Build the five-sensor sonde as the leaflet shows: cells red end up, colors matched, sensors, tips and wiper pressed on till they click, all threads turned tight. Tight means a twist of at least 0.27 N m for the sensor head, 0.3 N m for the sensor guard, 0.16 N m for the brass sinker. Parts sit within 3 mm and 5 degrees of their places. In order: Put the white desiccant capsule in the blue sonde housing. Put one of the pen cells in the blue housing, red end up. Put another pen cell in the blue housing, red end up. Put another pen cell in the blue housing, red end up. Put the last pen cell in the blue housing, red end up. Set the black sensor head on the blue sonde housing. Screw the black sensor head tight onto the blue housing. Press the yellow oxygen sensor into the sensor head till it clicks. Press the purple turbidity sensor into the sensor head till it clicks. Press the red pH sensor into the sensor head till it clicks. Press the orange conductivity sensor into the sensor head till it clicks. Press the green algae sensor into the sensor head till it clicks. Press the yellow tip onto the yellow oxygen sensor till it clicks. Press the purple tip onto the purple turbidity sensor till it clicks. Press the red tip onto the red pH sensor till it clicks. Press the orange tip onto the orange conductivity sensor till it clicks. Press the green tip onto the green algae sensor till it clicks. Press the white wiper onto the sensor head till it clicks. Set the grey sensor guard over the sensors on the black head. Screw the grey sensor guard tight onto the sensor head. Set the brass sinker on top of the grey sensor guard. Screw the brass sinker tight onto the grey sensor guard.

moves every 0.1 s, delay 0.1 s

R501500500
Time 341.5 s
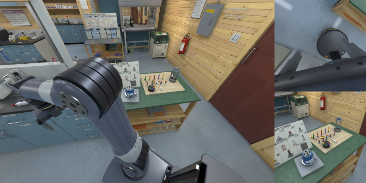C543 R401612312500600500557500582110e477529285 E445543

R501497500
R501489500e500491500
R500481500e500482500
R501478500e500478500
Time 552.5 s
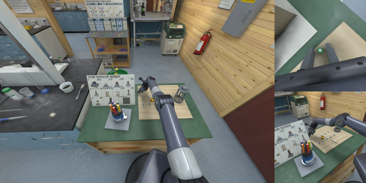C548 R502688417455587522544500590028e538610324 E533549

R500499498
hold
hold
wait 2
R500488495501498500500
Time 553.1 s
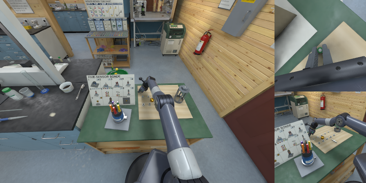C548 R502688417455587522544500590014e538610324 E533549

R500477490501496500500
R501470478500493500500
R502470464499489500500
R503469456500487500500
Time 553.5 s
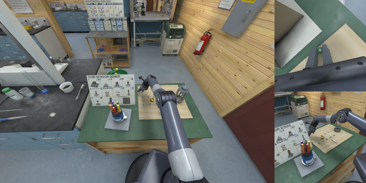C548 R502680412454586520539499592014e539597322 E533549

R503470452499487500500
R503472452499487500500
R502472452499486500500
R498471452499486500500
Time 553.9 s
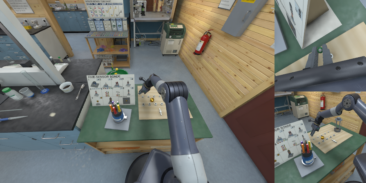C548 R503668393451586511520499598014e540574314 E533549

R493470454499486500500
R487469457500486500500
R482469459500487500500
R476469462499487500500
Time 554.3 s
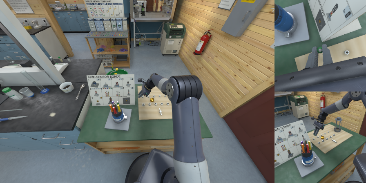C548 R500655373450586501500499600014e539557303 E533549

R471469466499486500500
R466471471499486500500
R462471474500487500500
R461472477500487500500
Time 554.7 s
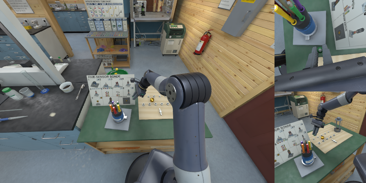C548 R488642358451587490480500598014e534548293 E533549

R461473478500487501500
R460475479500487501500
R461480479500488500500
R471496484499491500500
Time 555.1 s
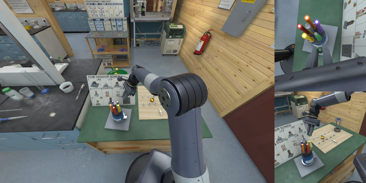C548 R470630348454587481461499592014e527546288 E533549

R485510490499494501500
R494511496500497501500
R499504499
hold
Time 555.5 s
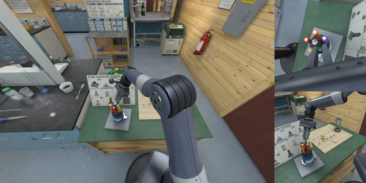C548 R462632344456586476452500588014e522548288 E533549

hold
hold
hold
R501500499
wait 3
R501501500
R501503500
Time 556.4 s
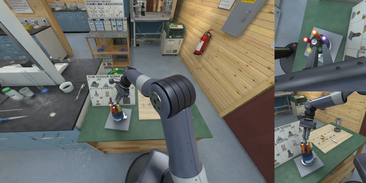C548 R462632344456587476452500588014e522548288 E533549

R501504500
R502505500
R501505499
R501507499
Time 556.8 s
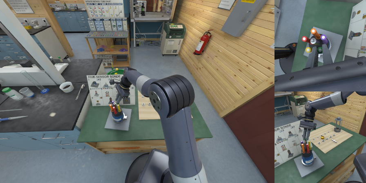C548 R462634344455586476452500588014e522548289 E533549

R501509499
R501510499
R501507500
R501508500
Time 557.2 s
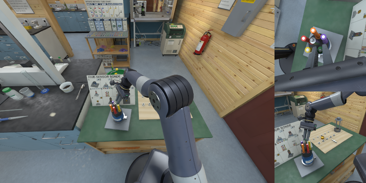C548 R462635344455586476452500588014e522549290 E533549

R501509499
R501500500
hold
hold
hold
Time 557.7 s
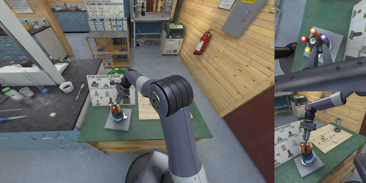C548 R462635344456586476452500588014e522549290 E533549

hold
hold
R501498500
R501497500
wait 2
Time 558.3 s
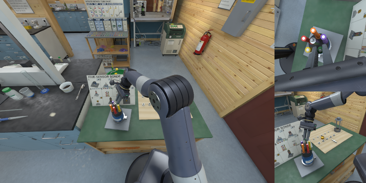C548 R462635344456587476452500588014e522549290 E533549

hold
R501500500
R501502500
R501504500
R501506500
R501507500
R501508500
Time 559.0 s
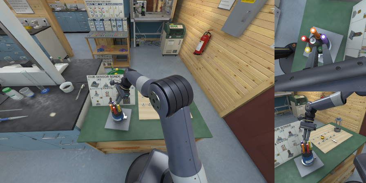C548 R462635344455586476452500588014e522549290 E533549

R501509500
R501510500
R501512500
R501500500
hold
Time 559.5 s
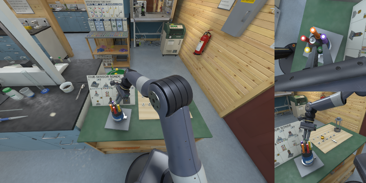C548 R462636345455586476452500588015e521549291 E533549

hold
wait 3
R501498500
R501497500
hold
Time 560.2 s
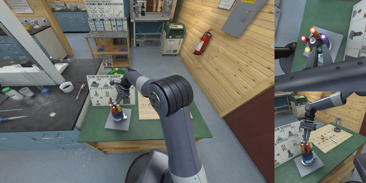C548 R462635344456587476452500588014e522549290 E533549

hold
hold
R501494499
R501489499
R501491499
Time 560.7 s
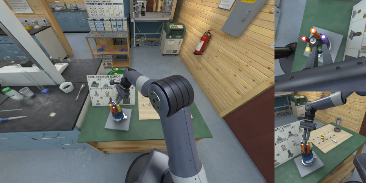C548 R462634344456586476452500588014e522548289 E533549

hold
hold
hold
hold
R500494499503500495500
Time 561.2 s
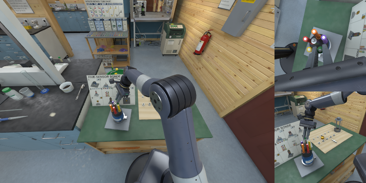C548 R462632344456587476452500588014e522548289 E533549

R500489499505500491500
R500491499506500489500
R500497499506500489500
R500506499504500492500
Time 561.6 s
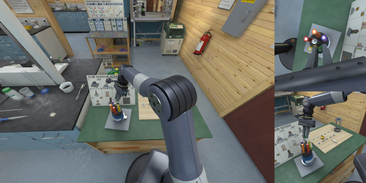C548 R462629344466592481452500588014e520546286 E533549

R501513499503500495500
R501511499
hold
R501500499
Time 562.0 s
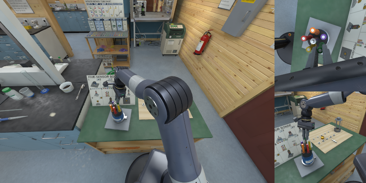C548 R462633344474596486452500588014e518546285 E533549

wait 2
R501500499
R501503499
R501505499
R502505499
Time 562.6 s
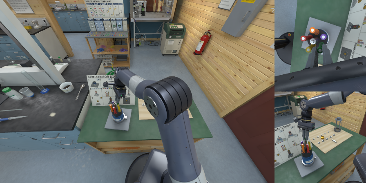C548 R462634344474596486452500588014e518547285 E533549

R501505499
R501506499
R501507499
R501507499
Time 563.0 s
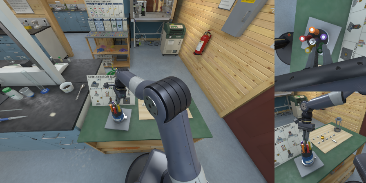C548 R462636344474595486452499588014e518547286 E533549

R501507499
R501508499
R501509499
R501507499
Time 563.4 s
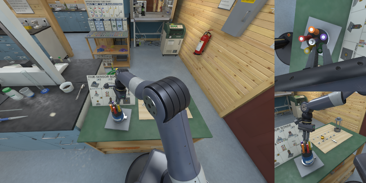C548 R462637344474595486452499588014e518548286 E533549

R501508499
R501510499
R501500500
hold
hold
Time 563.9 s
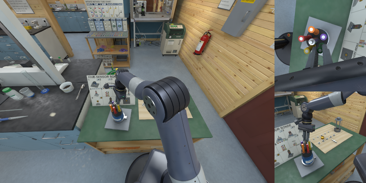C548 R462637344474595486452500588014e517548286 E533549

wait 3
R501498499
R501497499
hold
hold
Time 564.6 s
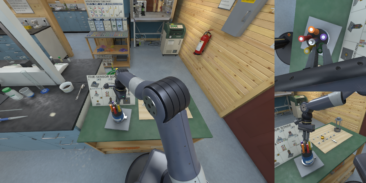C548 R462637344474596486452500588014e518547286 E533549

R501498499500500500510
hold
R501500499
hold
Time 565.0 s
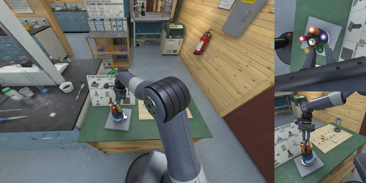C548 R462637344474596486452500588024e518547286 E533549

hold
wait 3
R501488500
R503479500500501500510
R515482501501509499500
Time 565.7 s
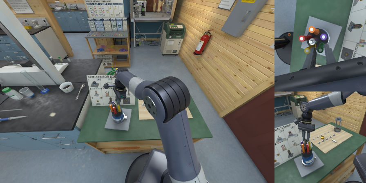C548 R462635344474596486452500588024e518547285 E533549

R529494503501518498500
R539507504501524497500
R545518505501527496500
R546523505501528495500
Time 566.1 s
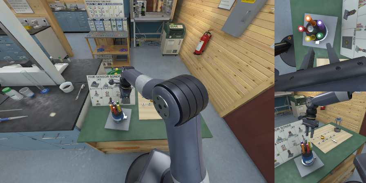C548 R473633346474596493474500597034e524542281 E533549

R547524505500528495500
R546524504500528496500
R547524504500528496500
R547523504499528495500
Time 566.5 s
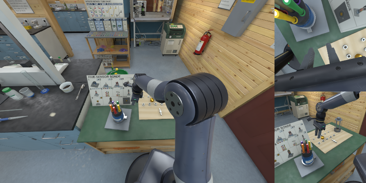C548 R493643348480598503517500599034e531540281 E533549

R547524504498528495500
R546524503498528496500
R547524503498528496500
R547524503497528497500
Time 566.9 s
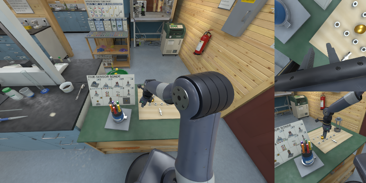C548 R514654351489599507557500582034e536541284 E533549

R545523503497528497500
R546524502497529497500
R546525502496529497500
R543526502496527498500
